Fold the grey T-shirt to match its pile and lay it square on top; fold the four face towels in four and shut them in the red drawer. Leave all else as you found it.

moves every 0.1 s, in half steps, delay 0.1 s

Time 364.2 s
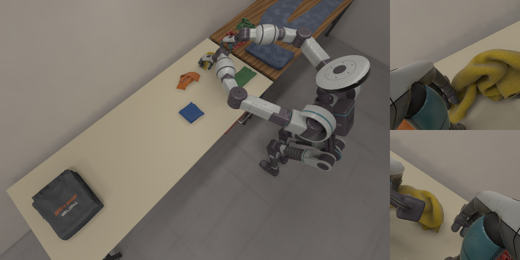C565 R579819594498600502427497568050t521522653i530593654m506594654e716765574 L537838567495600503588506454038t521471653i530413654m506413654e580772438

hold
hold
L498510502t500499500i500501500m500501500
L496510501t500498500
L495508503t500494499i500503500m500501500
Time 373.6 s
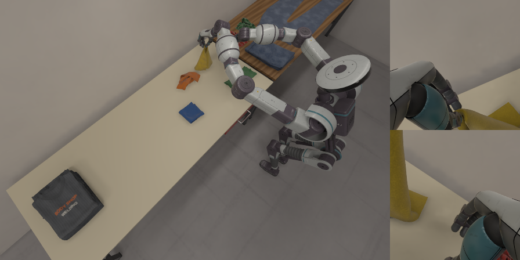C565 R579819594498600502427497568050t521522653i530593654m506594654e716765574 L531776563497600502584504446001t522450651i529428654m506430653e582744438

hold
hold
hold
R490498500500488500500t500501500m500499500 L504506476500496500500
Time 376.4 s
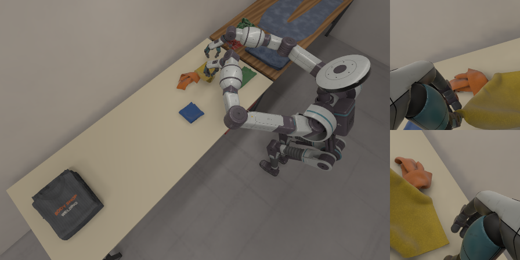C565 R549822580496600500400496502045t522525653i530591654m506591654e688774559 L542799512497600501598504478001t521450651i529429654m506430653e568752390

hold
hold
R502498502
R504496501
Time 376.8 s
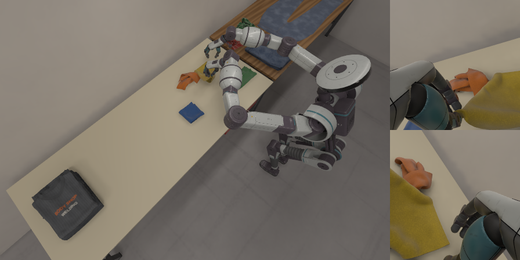C565 R549822580496600500400496502045t522525653i530591654m506591654e688773558 L542799512497600501598503478001t521450651i529429654m506430653e568752390

hold
hold
hold
hold
R481502483500496498500
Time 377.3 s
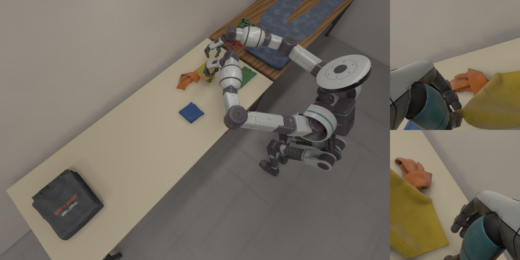C565 R550822580496600500400496502045t522525653i530591654m506591654e688773559 L542799512497600501598503478001t521450651i529429654m506430653e568752390

R461504465500492500500
R449508453500490500500
R450514457500490500500
R452516458500490500500
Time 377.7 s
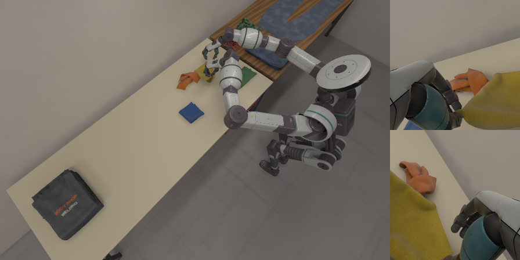C565 R544823575496600500400496497045t522525653i530591654m506591654e681774553 L542799512497600501598503478001t521450651i529429654m506430653e568752390

R454520460500492500500
R456526460502494500500
R458534461
R459540465
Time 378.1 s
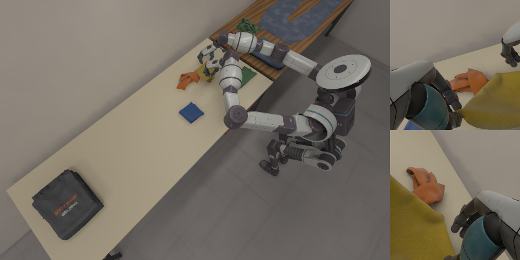C565 R534827567497600499400497491045t522525653i530591654m506591654e670776542 L542799512497600501598503478001t521450651i529429654m506430653e568752390

R464542472
R479528482
hold
hold
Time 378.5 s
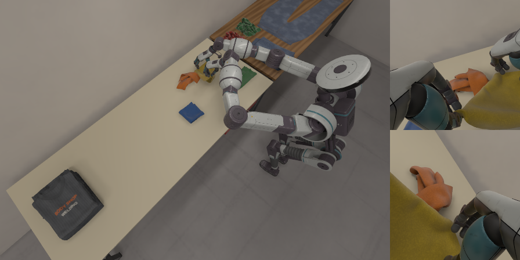C565 R527834560497600500400497491045t522525653i530591654m506591654e662778532 L541799512497600501598503478001t521450651i529429654m506430653e568752390

R502500502
hold
hold
R500510500
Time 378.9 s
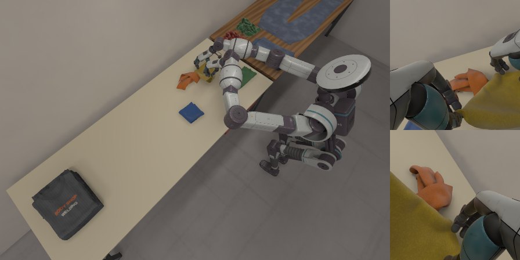C565 R527834561496600500400496491045t522525653i530591654m506591654e662778532 L542799512497600501598504478001t521450651i529429654m506430653e568752390

R500520500
R500524500
R500518500
R500514500
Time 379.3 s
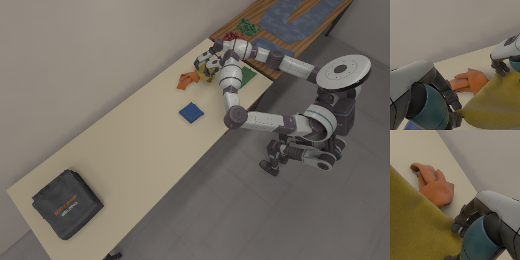C565 R527837561496600500400496491045t522525653i530591654m506591654e662780531 L542799512497600501598503478001t521450651i529429654m506430653e568752390

R500512500
R500508500
hold
hold
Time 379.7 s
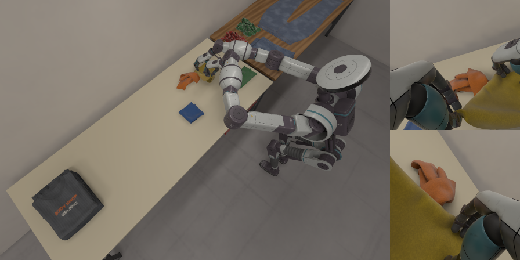C565 R527839561496600500400497491045t522525653i530591654m506591654e661781531 L542799512497600501598504478001t521450651i529429654m506430653e568752390

Ri500499500m500498500
Rt500501500m500499500
R500506500t500505500i500497500m500498500
Rt501510499i500494499m500497499
Rt501511498i500494499m500496499
Rt501510498i500494499m500496499
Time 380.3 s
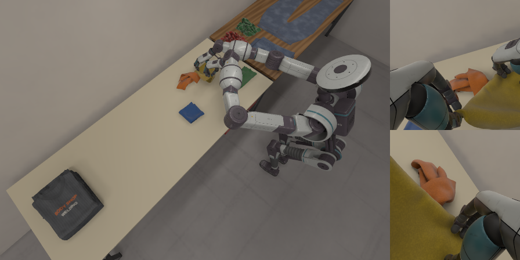C565 R527839561497600500400497491039t522529653i530588654m506589654e662781531 L542799512497600501598504478001t521450651i529429654m506430653e568752390

R498504500i500496500m500497500
Rt500504500i500497500m500497500
Rt500503500i500497500m500497500
Rt500503500i500497500m500497500
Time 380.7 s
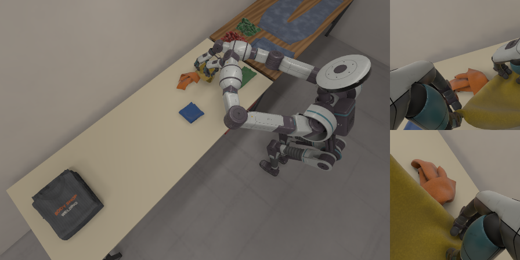C565 R527840561497600500400497491024t522538651i530582653m506585653e661781531 L542799512497600501598503478001t521450651i529429654m506430653e568752390

Rt500504500i500496500m500497500
Rm500497500
Rt500504500i500497500m500497500
Rt500504500i500497500m500497500
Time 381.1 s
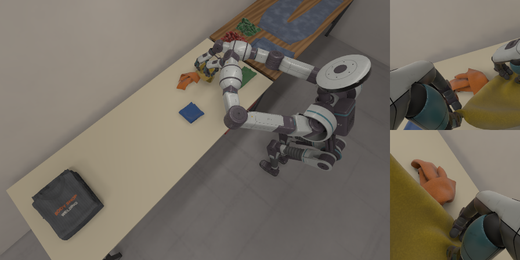C565 R527840561496600500400496491016t522543651i530578653m506581653e661781531 L542799512497600501598504478001t521450651i529429654m506430653e568752390

Ri500497499m500497500
Rt500504499i500496499m500497500
Rm500497500
Rt500503499i500497500
Rm500498500
Rt500502500i500498500
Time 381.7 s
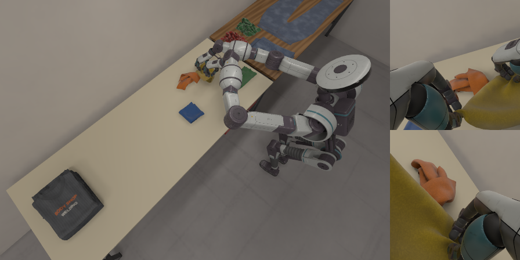C565 R527840561496600500400496491006t522548650i530573653m506575653e662781531 L542799512497600501598503478001t521450651i529429654m506430653e568752390

Rt500502500m500498500
Rt500503500i500498500
Ri500497500m500498500
Rt500503499i500497499
Rt500503499i500496499m500498500
Rt500504499m500498500
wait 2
R500492500t500504499i500496499m500499500
R500482500
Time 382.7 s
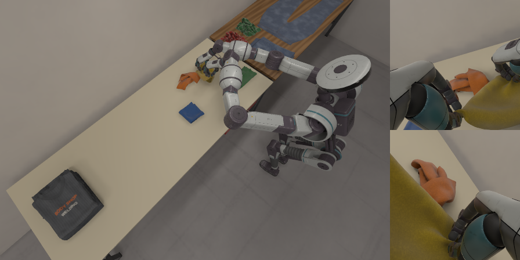C565 R527840561496600500400496491001t522549651i530571653m506571653e662781531 L542799512497600501598504478001t521450651i529429654m506430653e568752390

R500476500e503482509
R500474500t500505499i500495499m500499500
R500474500
R500474500m500498500
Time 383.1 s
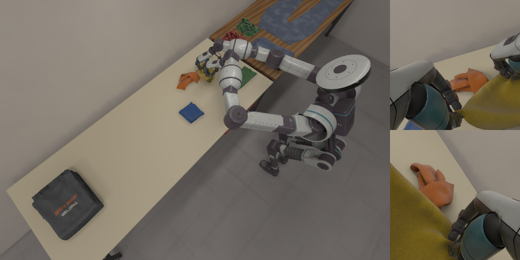C565 R527836561497600500400497491001t522550651i530571654m506571653e662778532 L542799512497600501598503478001t521450651i529429654m506430653e568752390

R500476500t500506498i499494498
R500478500
R500486500m500498499
hold
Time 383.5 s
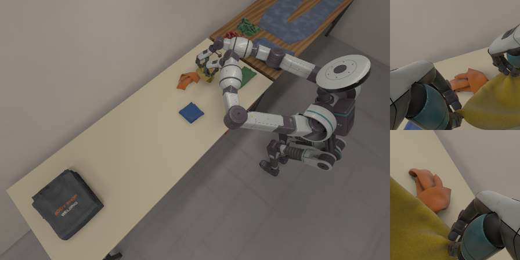C565 R527831561496600500400496491000t522550651i530571654m506569654e662776533 L541799512497600501598503478001t521450651i529429654m506430653e568752390

hold
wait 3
R500500498
hold
hold
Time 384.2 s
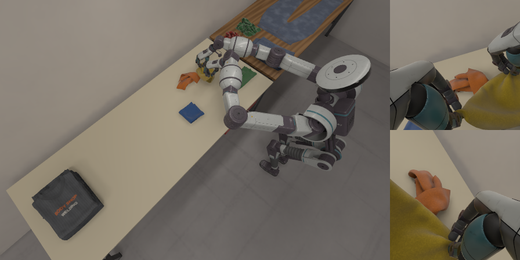C565 R527830560496600500400496491000t522550651i529571654m506569653e662776533 L542799512497600501598503478001t521450651i529429654m506430653e568752390

hold
R515476509498506500500 L503488505500506500500
R532454517498514500500 L507476507500510500500
R544438526500518500500 L508468512500512500500
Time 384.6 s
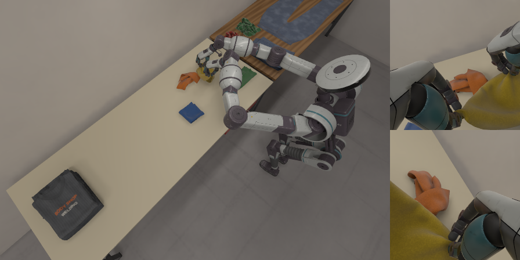C565 R529828561497600500400497494000t522550651i529571654m506569653e664775535 L541798513497600501597503476001t521450651i529429654m506430653e568752390

R547440524500518500500e562468567 L510468512500510500500
R545442522500518500500e559464559 L508472512500510500500
R543446521498518500500e557462550 L506474511500512500500
R545448522498518500500e551464545 L506476513500512500500
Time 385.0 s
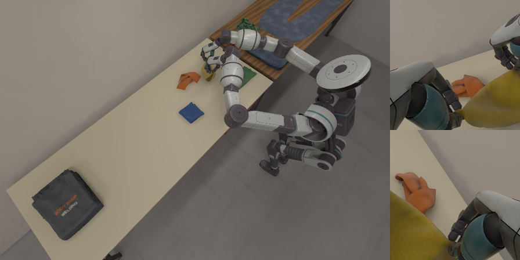C565 R538815566496600501400496507000t522550651i529571654m506569653e677769550 L544792515497600501595504468001t521450651i529429654m506430653e569750390

R547448524498516500500e550464541 L508474515500512500500
R549448522500516500500 L509476518500512500500
R549450524500518500500 L509476518500512500500
R551450523500518498500 L507476517500512500500
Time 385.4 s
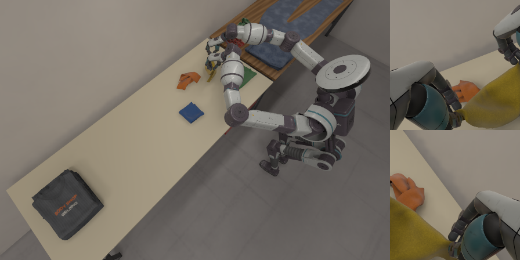C565 R548805571496600501402496519000t521550651i529570654m506569653e688762559 L545787518497600501592504460001t521450651i529429654m506430653e569749392

R551452523498518498500 L507478517500512500500e503486507
R553454521498520500500 L507480517502512500500
R555456523500524500500 L507480517502512500500
R558458520500526498500 L509484520500514500500
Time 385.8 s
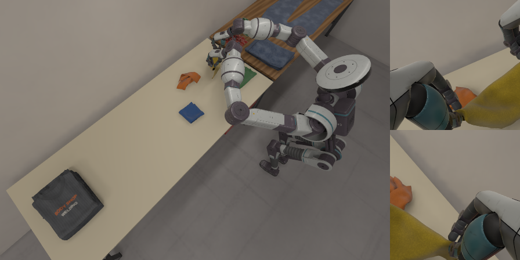C565 R558795576496600501406496533000t521550651i529570654m506569653e698755565 L547782522497600502588504453001t522450651i529429654m506430653e569746393

R558458518498526498500 L508482524500514500500
R558460518498526498500 L506484523500512500500
R560464516500524498500e548466516 L506482525500512500500e503498509
R561462512500524498500 L506484525500514498500e503492517
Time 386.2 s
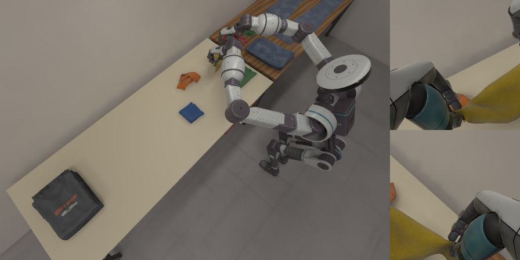C565 R570787579497600502413496550000t521550651i529570654m506569653e709750569 L548779527497600502583504445001t522450651i529429654m506430653e570745396

R565464511500524498500 L506486525500512498500
R565462511500526500500 L506482527502512500500
R565470511500526498500 L508490528500512500500
R565470511498524498500 L505490529500512500500
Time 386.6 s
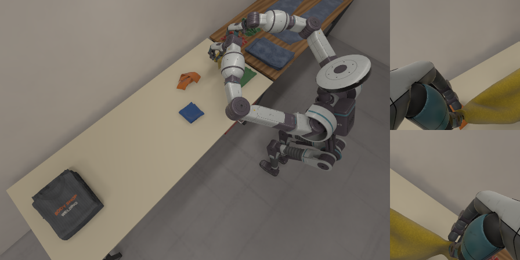C565 R584780582496600503424495565000t520550651i529570654m506569653e719743572 L550776532497600502578503437001t522450651i529429654m506430653e570744400

R561472510498522498500 L503492529500512500500
R540482505500514498500 L503494519502508500500
R514494500500506498500
hold
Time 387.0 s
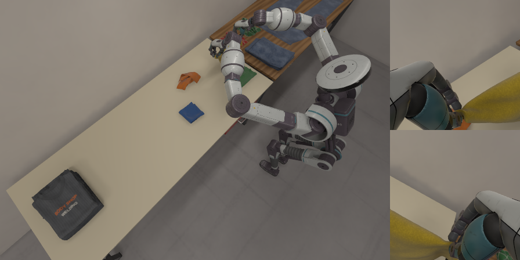C565 R594775584497600503433496574000t520550651i529570654m506569653e728740574 L551774537498600502573503432001t522450651i529429654m506430653e571744404

R496500499
hold
hold
R502498502
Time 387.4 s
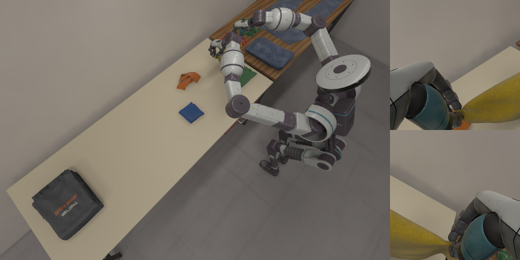C565 R593776583498600503433496574000t520550651i529570654m506569653e727740574 L550774537498600503573504432001t522450651i529429654m506430653e571744404

L502500500
hold
R500500500 L500500500
hold
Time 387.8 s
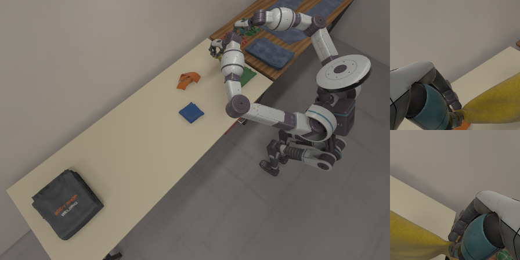C565 R594775584498600503433496574000t520550651i529570654m506569653e727740574 L550774537498600503573504432001t522450651i529429654m506430653e571744404

hold
hold
hold
hold
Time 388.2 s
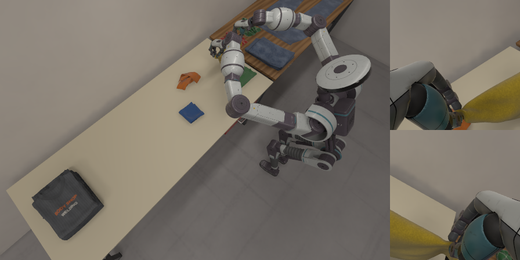C565 R594775584498600503433496574000t520550651i529570654m506569653e727740574 L550774537498600503573504432001t522450651i529429654m506430653e571744404

hold
hold
hold
hold
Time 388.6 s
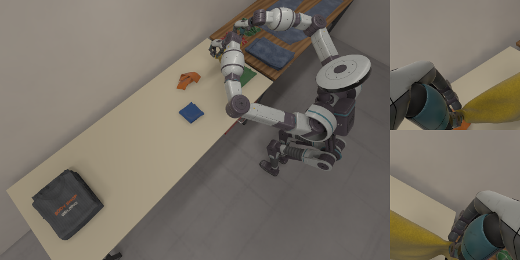C565 R594775584498600503433496574000t520550651i529570654m506569653e727740574 L550774537498600503573504432001t522450651i529429654m506430653e571744404

hold
hold
R475502518 L475502518
R449504536e452498486 L449504536e509500542
